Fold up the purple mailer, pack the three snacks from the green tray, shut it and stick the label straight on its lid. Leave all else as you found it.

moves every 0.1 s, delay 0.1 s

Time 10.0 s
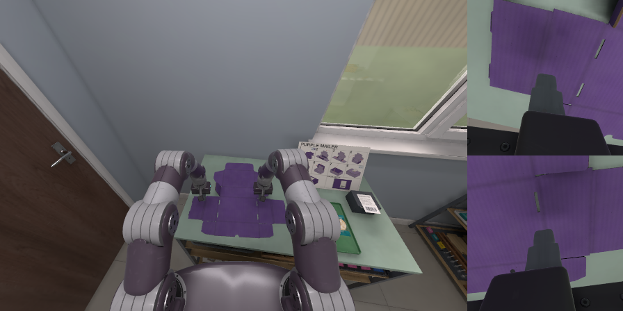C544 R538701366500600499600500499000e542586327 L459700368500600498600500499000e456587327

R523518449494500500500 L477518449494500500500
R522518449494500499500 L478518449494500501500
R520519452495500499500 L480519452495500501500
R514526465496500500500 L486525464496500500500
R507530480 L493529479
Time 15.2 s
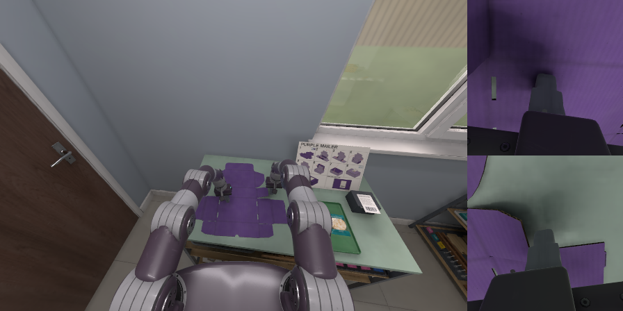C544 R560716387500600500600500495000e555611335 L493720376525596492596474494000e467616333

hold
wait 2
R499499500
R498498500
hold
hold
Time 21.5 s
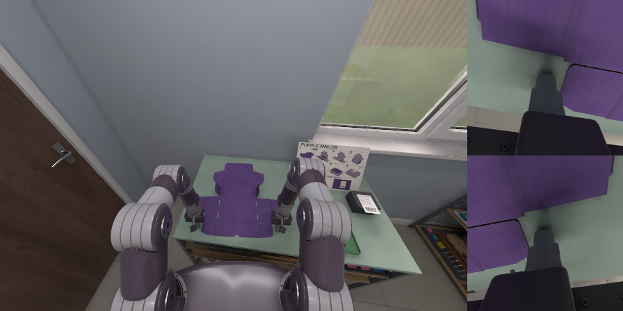C544 R559721331499598482600500495000e558596328 L452721338499599490600500495000e452597322

R500504501 L500504499
R500504500 L500504499
hold
hold
R498501498 L502500497497500500500
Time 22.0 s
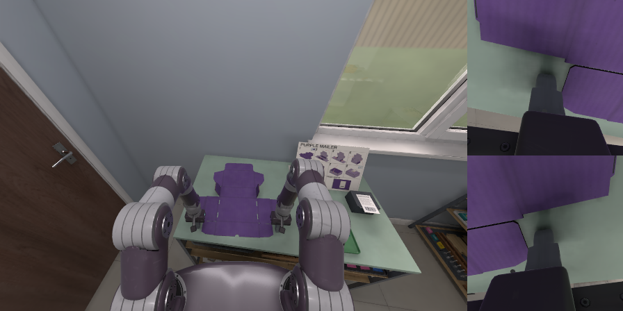C544 R559722332499599483600500495000e558597329 L452722339499600490600500495000e452599323

R496498497 L503497496496500500500
R494498496 L505497497497500500500
R492499498 L504498498
R493500498 L504500498
R494501499 L505501499
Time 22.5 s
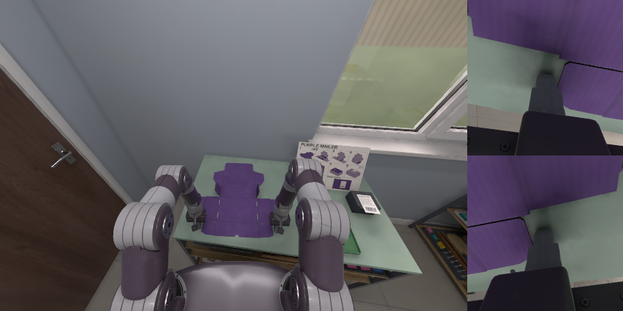C544 R557722330499598483600500495000e556596328 L453721336499599486600500495000e453598322

R496501500 L504501500
R496500500 L503500500
R496500500 L503499499
R496500499 L503499499
R496500499 L503499499
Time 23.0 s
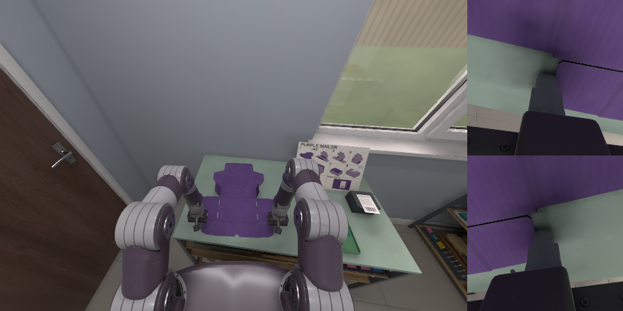C544 R555722331500598482600499494000e554596328 L455721337499599486600501495000e454598323

hold
hold
R495500499 L504500499
L505500499
R495500499 L505499499
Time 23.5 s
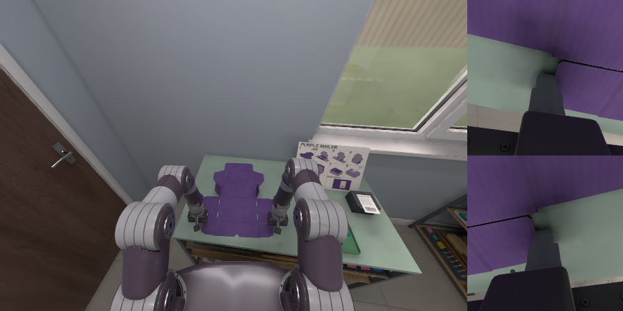C544 R555722331501598482600498494000e554596328 L455721337498599486600501495000e455598323

R495499499
R495498499 L505498499
R494496499 L505496499
R494493499 L506493499
R493491499 L507490499
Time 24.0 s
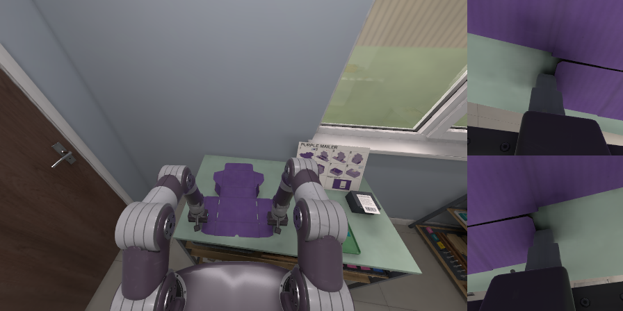C544 R555721331501598482600498494000e553596328 L455721337497599486600502495000e455598322

R492489499 L508488498
R491487499 L509487498
R490487499 L510488498
R489488499 L511489498
R487490499 L512490498
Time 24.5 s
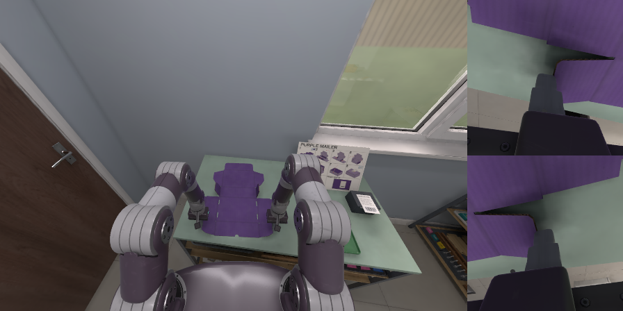C544 R553715331501598482600498495000e552590327 L456715337497599486600502495000e456592321

R486491499 L513491498
R485491499 L515492498
R485492500 L515492498
R487489501 L514489499
R486488499 L514489498
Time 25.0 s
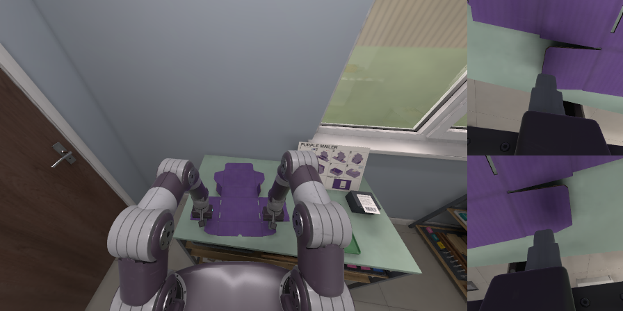C544 R547709331500598482600499495000e547584324 L463708336498599486600501495000e460587318

R484490499 L515490498
R483492500 L516492498
R483496500 L517496498
R484499500 L516498499
R486502500 L513502499
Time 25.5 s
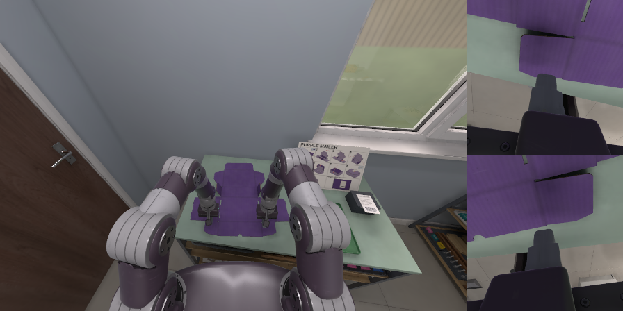C544 R538704331500598483600499495000e540581323 L472704336499599486600500495000e466584316

R488505500 L512506499
R487510500 L513510499
R485514500 L515513499
R484517500 L515517498
R486519500 L513520498
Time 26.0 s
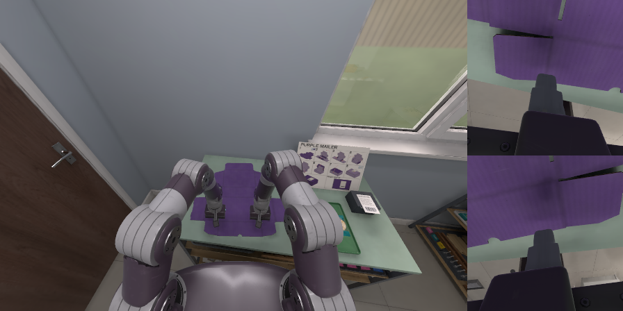C544 R531709332500598482600499495000e534585324 L479708335499599486600500495000e471588317

R490520500 L510521499
R493519499 L508519499
R495514499 L504513499
L502505499
R500481499 L499482499
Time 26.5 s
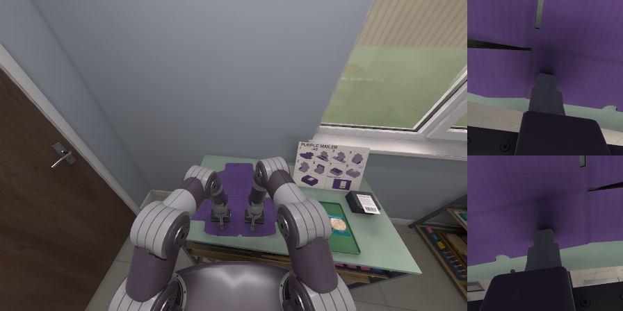C544 R526719332500598482600499495000e530595326 L484719335499599486600500495000e475597319

R503458499 L497458499
R505448502 L496448502
R507452507501500500500 L494452508501500500500
R513469524502500500500 L489469526503500500500
R519489540503500500500 L485489543504500500500
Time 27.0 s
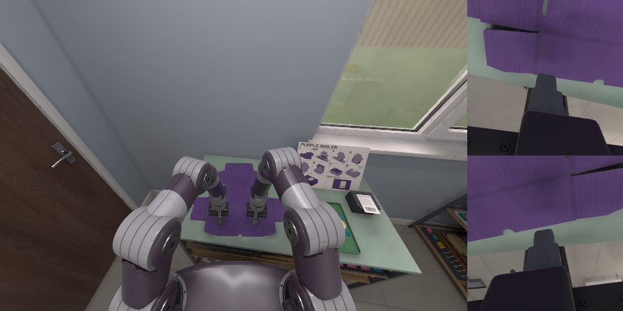C544 R527700334499599484600500495000e533578321 L483700337500599488600500495000e472581314

R521498550504500499500 L483498553505500500500
R521501550504500499500 L483500552506500501500
R522500549505500499500 L482500551507500501500
R522499548505499499500 L483499550507500500500
R522499548505500499500 L483499551507500500500
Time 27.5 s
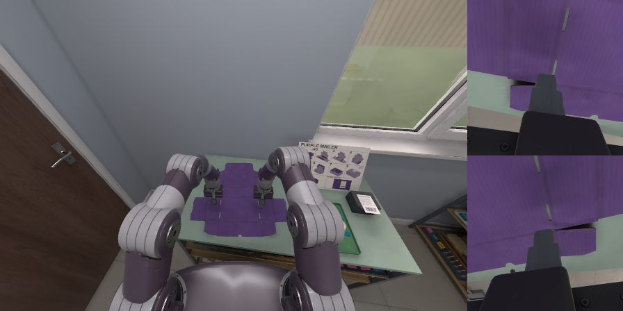C544 R538698358499600490600500495000e542582325 L474698363500600497600500495000e465586321

R522500549506500499500 L482500553508500500500
R522501550506500499500 L483500552508500500500
R520500546505500500500 L484499548507500500500
R513499528 L489499530505500500500
hold
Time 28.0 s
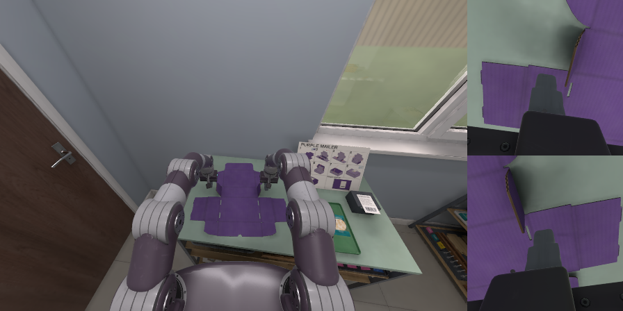C544 R550699385499600498600500495000e549596332 L466698391501600508600500495000e459600330

R501498500502500499500
hold
L500499499
R499502500 L501502500
R494510504501499500500 L505512499500499500500
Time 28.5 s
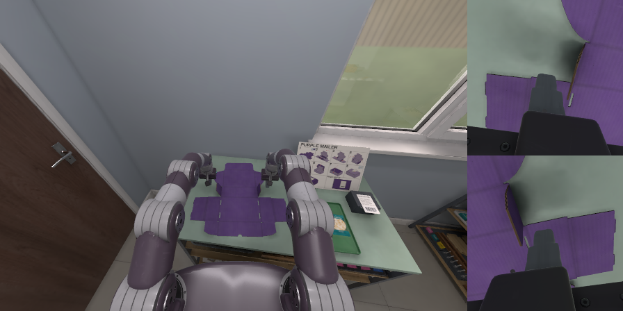C544 R551699388500600500600500495000e549597333 L465698394501599510600500495000e459601331

R488518508503497500500 L511520498500498500500
R484516507 L515518498501498500500
R483509504502499500500 L516511498501498500500
R486503501 L516502498
R489499499 L515497499
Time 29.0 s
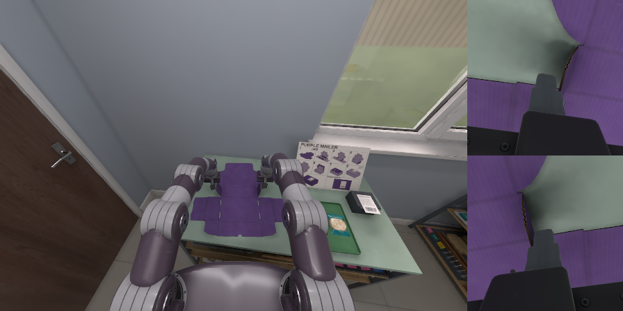C544 R546705390500600502600500497000e546604334 L470706393500599510600500497000e463607331

R490499499 L514496499
R489500499 L514498498
R487503499 L516500498
R486506499 L518503499
R486511499 L518508499
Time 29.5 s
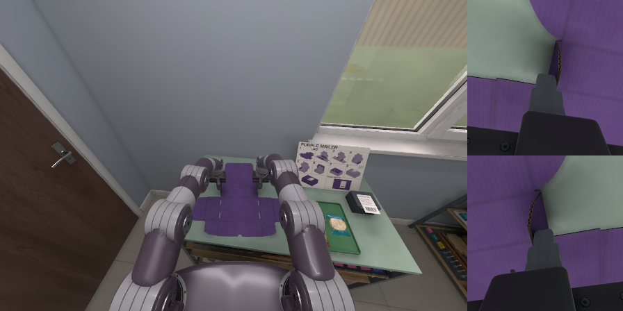C544 R539706391500600503600500498000e542605335 L478705393500599511600500498000e467608331

R487514500 L517514499
R489516499 L514518499
R490517499 L512519498
R492516499 L508518498
R494515499 L506517499
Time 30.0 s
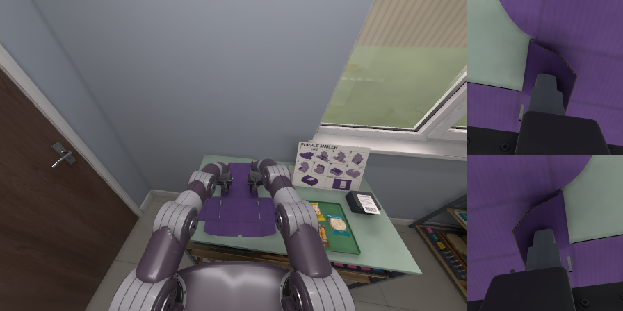C544 R532715391500600503600500498000e538613335 L488713393500599510600500498000e472617331

R497512499 L504514499
R499505499 L501506499
R500482499 L499482499
R502459498 L497459498
R505447496 L495447497500500500500
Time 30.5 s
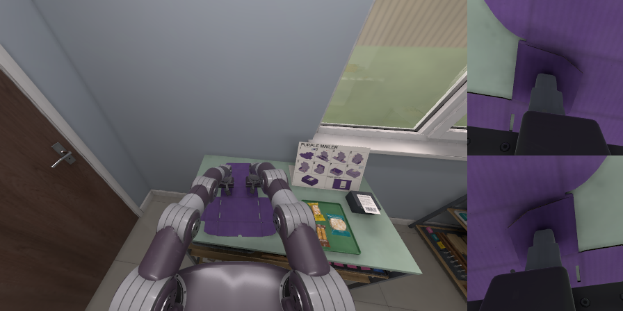C544 R530717391500600503600500498000e537616335 L490717392500599511600500498000e473621330

R508450492 L491450492498500500500
R517468479499500500500 L481468479496500500500
R527488466497500500500 L472488466494500500500
R531499459497500500500 L468499459493500500500
R531503457497500500500 L468503456493500501500
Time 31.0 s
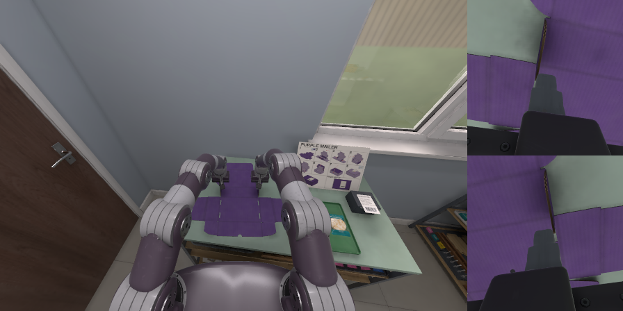C544 R538698383500600503600500498000e542592331 L482698385500600507600500498000e469597328

R527507455496500500500 L471508454493500501500
R523512454495500499500 L474512453494500500500
R521515453495500499500 L477515453494500500500
R520516453495500500500 L478516453494500500500
R520516452494500500500 L479516453495500501500
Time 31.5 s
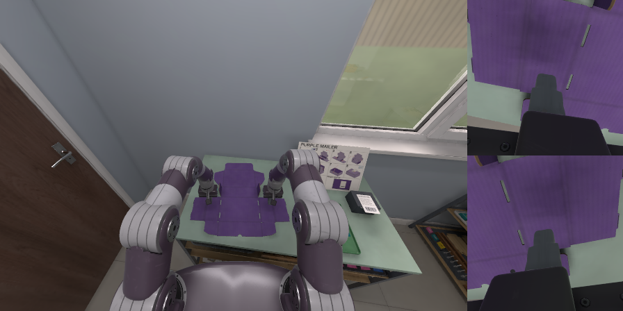C544 R552704359500600496600500498000e550585326 L467703361500600496600500498000e461589323

R519517453494500500500 L480516454495500501500
R517519456495500500500 L481518456495500500500
R514521463496500499500 L484521462496500500500
R508524477 L490525477497500500500
R502525490 L497525491
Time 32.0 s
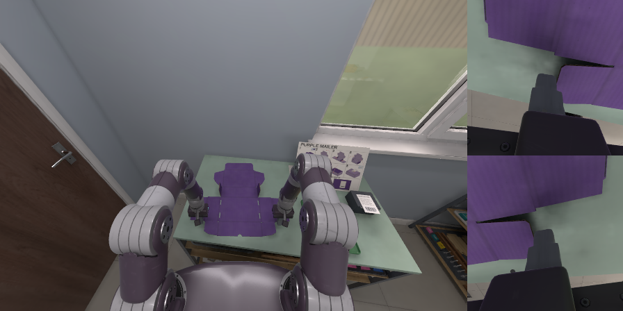C544 R561713337499599488600501498000e559589325 L457712340500599488600500498000e455591321

R500515498 L500515498
R500505500500500500500
L500499499
R499498499 L500499499
hold
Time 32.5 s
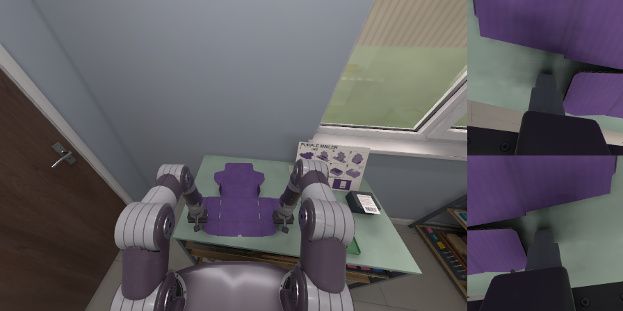C544 R562721333500599486600500498000e560596326 L455721336500599486600500498000e454597323

R496498499499500500500 L503498499
R493498498498500500500 L506497499
R492498498498500500500 L507496498
R492497498498500500500 L508496498
R493497498 L507497498
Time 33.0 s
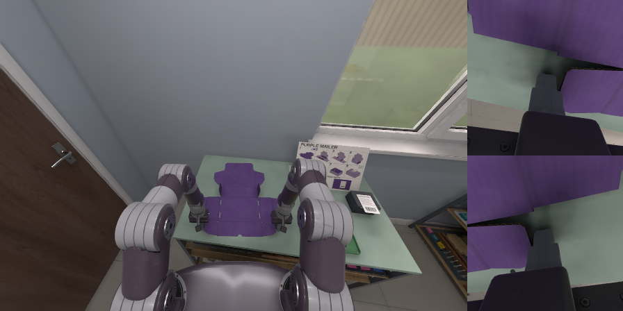C544 R560721333500599484600500498000e558596327 L458720335500599486600500498000e456596322

R495497499 L505497499
R495496499 L504496499
R495493499 L504494499
R494491498 L506492499
R493489498 L507490499
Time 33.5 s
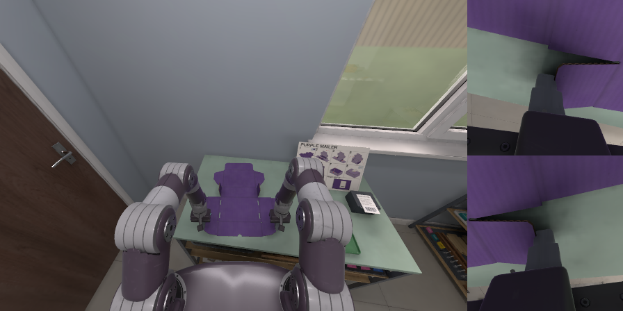C544 R558718333500599483600499499000e556594327 L460717335499599486600500497000e458594322

R491488498 L508489500
R490488499 L510488500
R489489499 L512488500
R487489499 L513488500
R485489499 L514489500
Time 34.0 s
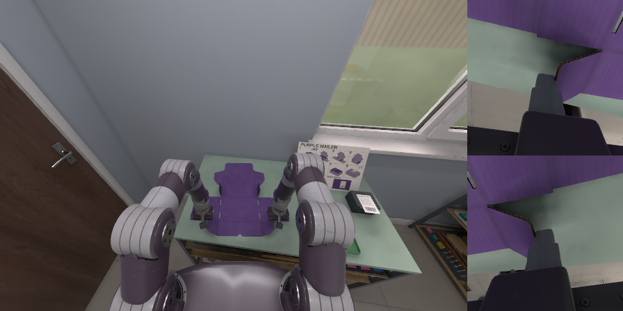C544 R554712333500599483600499499000e552587325 L464711335499599486600500497000e461589320

R484490499 L515491499
R483492499 L516492499
R482493499 L518492499
R481494499 L519493499
R481495500 L519495499
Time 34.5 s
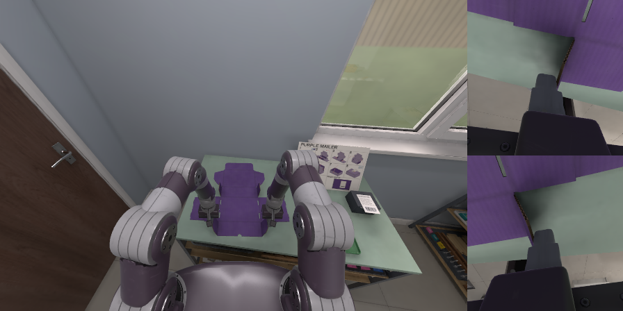C544 R545707333500599483600499498000e546583323 L472706335499599486600500498000e466585317

R482497500 L517498499
R483501500 L516501499
R484507499 L516507499
R484512499 L516512499
R485517499 L515517499
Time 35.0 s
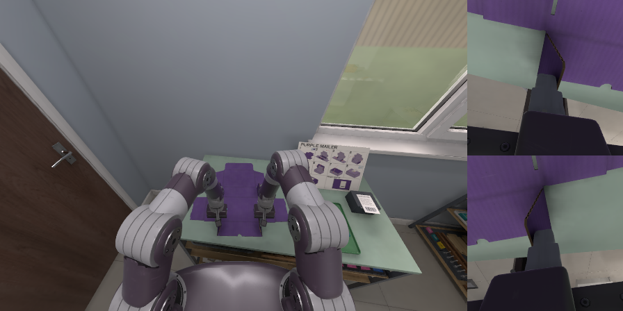C544 R536707333500599483600499498000e538583323 L482706335499599486600500498000e472586317

R486520500 L513520499
R489521500 L510521499
R492519499 L507519499
R495514499 L504514499
hold
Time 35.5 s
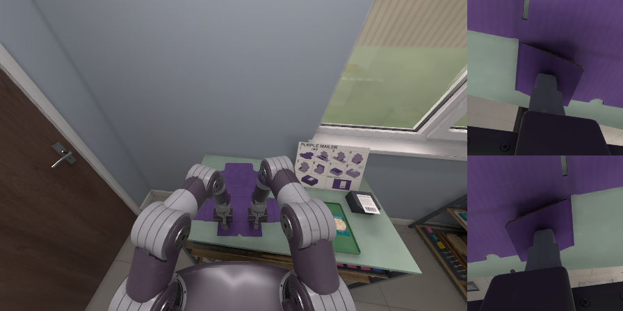C544 R529718333500598483600499498000e533593326 L488717335500599486600500498000e478596319

R501481499 L499481500
R503457499 L497457500
R507448500501500500500 L493448500501500500500
R513451503502500500500 L487452503502500501500
R528471511505500500500 L472472513504500501500
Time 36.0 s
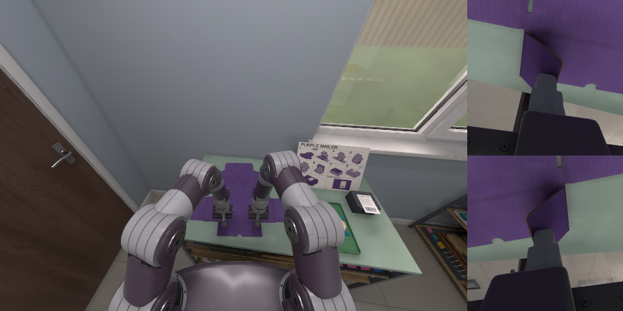C544 R530705333500599484600500498000e535581321 L487704335500599487600499498000e475584315

R543491520508500500500e531491502 L458491522506500500500e486493500
R550503524509500499500 L452502525507500500500e468502505
R551506524508500499500e519503502 L450505526507500500500e467506506
R549510522506500499500e534513508 L451510524505500501500
R547514522 L453514523
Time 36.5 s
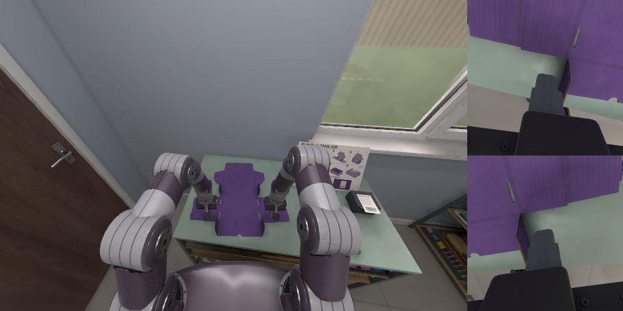C544 R552699343499600497600501498000e550576320 L466698346501600498600499498000e460579315

R547519523 L453518523
R547520523 L454520524
R546519522 L455520524
R543521520 L457521522
R531527514 L469527515
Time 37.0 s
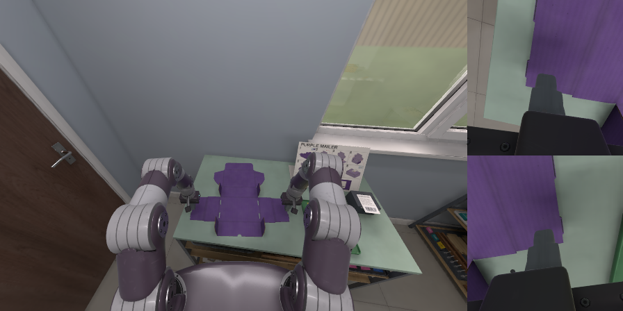C544 R576709356499600499600501498000e568590325 L442708360501600499600499498000e445592323

R517530508 L483531509
R507521503 L493522503
R502510501 L497510500
R501504499 L499504499
R500503499501500499500 L500503499
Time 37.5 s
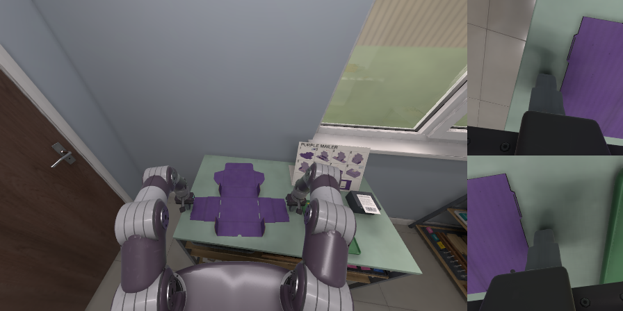C544 R585721361499600499600501498000e573603328 L433720364500600499600500498000e439605327

R500503499 L500503500
R500503499 L500503500
R500502500 L499502499
hold
hold
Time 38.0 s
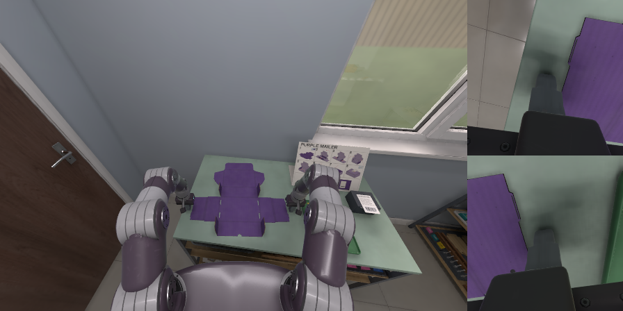C544 R585723361500600500600500498000e573605329 L434722365500600500600500498000e440606328

R498499499 L502499500
R496497499 L504497500
R494498499 L504497500
R493499499 L504499499
R493500499 L504501498
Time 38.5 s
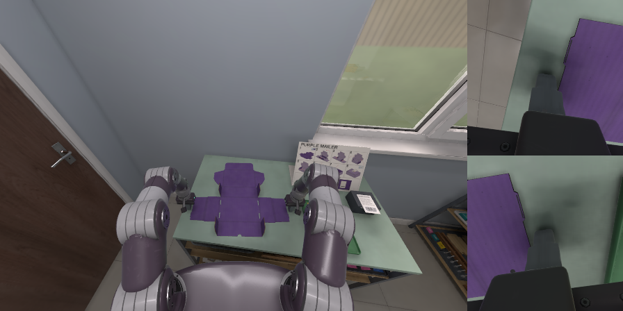C544 R584722361500600500600500498000e572604328 L434721365500600500600500498000e440605327

R494501499 L504501499
R495500499 L505500499
R495499499 L505499499
R495497499 L504497499
R495496498 L504495499
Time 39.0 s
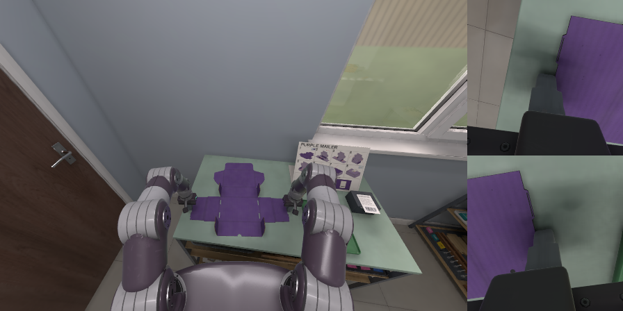C544 R582722361501600500600499498000e571604329 L436722365499600500600501498000e442606327

R495493498 L504493498
R494490498 L505491498
R493488498 L507488498
R492487498 L508486499
R490487498 L509487499
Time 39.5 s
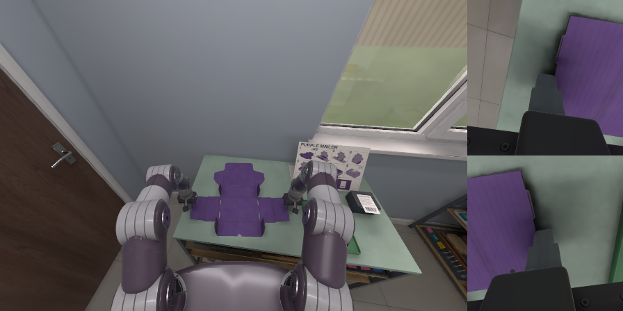C544 R581718361502600500600498498000e570599328 L437718365498600500600502498000e442602327

R489489498500500502500 L510488498
R490492498 L510492498
R493496498 L507496498
R502501498 L497501499
R512506498 L488506499
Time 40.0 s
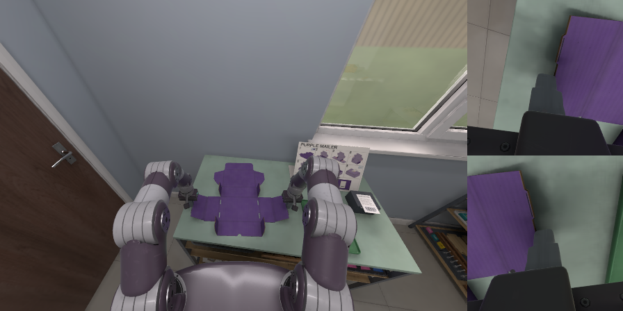C544 R578712362501600500600499498000e568594328 L440711366498600500600502498000e444597326

R514512498 L486511499
R510516498 L489516499
R506517499 L494517498
R503515500 L497515499
R501509499 L499509499
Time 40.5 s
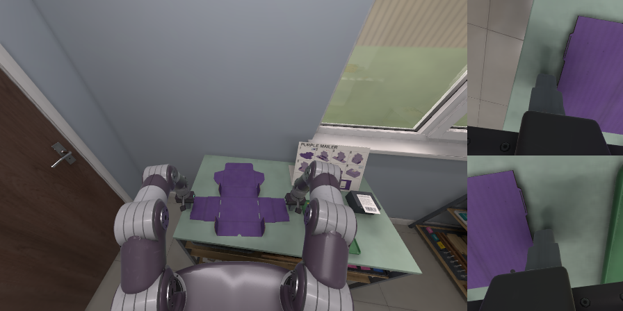C544 R584719361500600500600500498000e572601328 L434718365500600500600500498000e440603327

hold
hold
hold
hold
hold
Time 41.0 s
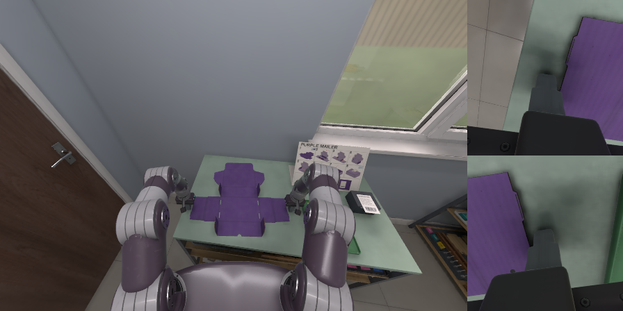C544 R584722361500600500600500498000e573603328 L434721365500600500600500498000e440605327

L499500499
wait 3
R498500499 L501499499
R496500499 L503499499
R495500499 L504500500
R495500500 L504500500
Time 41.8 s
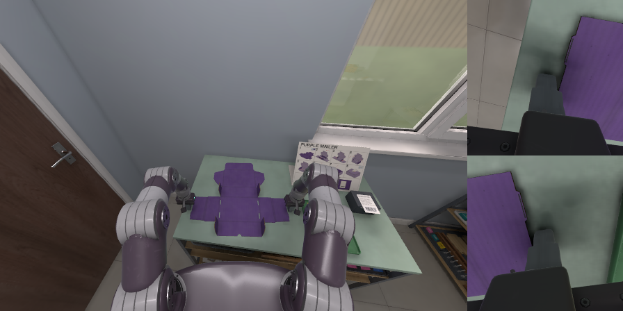C544 R583722361500600500600500498000e572603328 L435721365500600500600500498000e440605327

R495500500 L504500499
R494499499 L505500499
R495498499 L504499499
R496498499 L504497499
R496495498 L504495498
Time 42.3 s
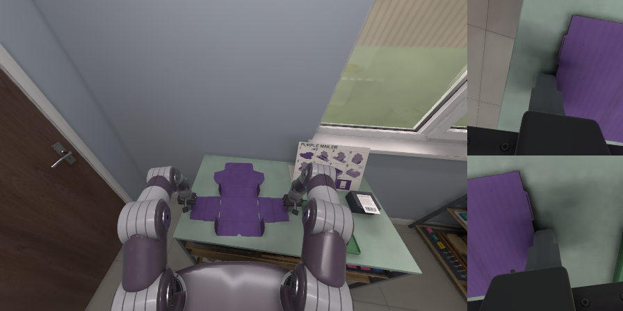C544 R581722361500600500600500498000e571603329 L436721365499600500600501498000e441605327

R495492498 L505493498
R495490498 L505490499
R494489498 L505488499
R493489499 L506488499
R492489499 L508488499
